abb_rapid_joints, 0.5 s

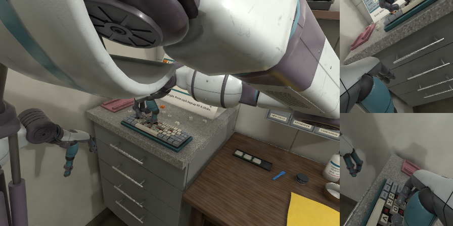R joints 67 42 -85 117 58 -51 6, 500 23 904, -1 -2 -100, 34 94 -2, 10, tips 24 36 133, 26 80 136, 9 54 90. L joints -30 19 -9 137 -5 -60 22, 292 200 782, 2 2 -100, -100 1 -2, 119, tips 22 14 152, 30 -130 154, 6 -130 154. Torso joints 559. Base. Camera -162 -305 1332, 84 28 -47, 35 -93 7
T_ROB_R: MoveAbsJ [67.4,41.8,-84.9,116.8,58.2,-50.6,5.9], vmax, fine, tool0;
T_ROB_R: g_MoveTo 10.4;
T_ROB_R: Set_thumb [23.6,36.4,133.4];
T_ROB_R: Set_index [25.8,80.3,135.7];
T_ROB_R: Set_middle [8.9,54.1,89.6];
T_ROB_L: MoveAbsJ [-30.0,18.9,-8.6,137.3,-5.3,-59.9,21.6], vmax, fine, tool0;
T_ROB_L: g_MoveTo 119.0;
T_ROB_L: Set_thumb [21.5,13.8,151.9];
T_ROB_L: Set_index [29.9,-129.6,153.6];
T_ROB_L: Set_middle [5.8,-130.1,154.5];
Set_torso [559.4];
Set_base [0.0,0.0,0.0];

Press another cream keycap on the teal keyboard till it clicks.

T_ROB_R: MoveAbsJ [69.5,41.0,-86.1,116.8,59.8,-57.3,6.6], vmax, fine, tool0;
T_ROB_R: g_MoveTo 9.2;
T_ROB_R: Set_thumb [23.6,37.4,133.4];
T_ROB_R: Set_index [25.8,79.6,135.9];
T_ROB_R: Set_middle [8.9,54.2,91.6];
T_ROB_L: Set_thumb [21.4,13.5,151.9];
Set_base [0.1,-0.1,0.0];
